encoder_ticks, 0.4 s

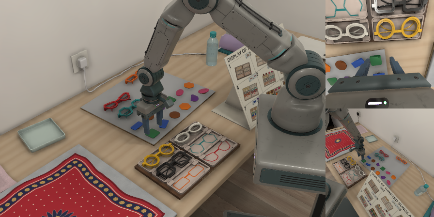R joints -4 47 -11 110 20 24 6, 531 -39 854, 0 1 -100, 48 88 0, 58. Torso joints 601. Base. Camera 237 992 1719, 19 -78 -59, -97 -23 -2
2004,2585,1924,3305,2278,2326,2121,58,601,0,0,2048

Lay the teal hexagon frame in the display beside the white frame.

2118,2688,1910,3053,2240,2472,2060,58,601,0,0,2048
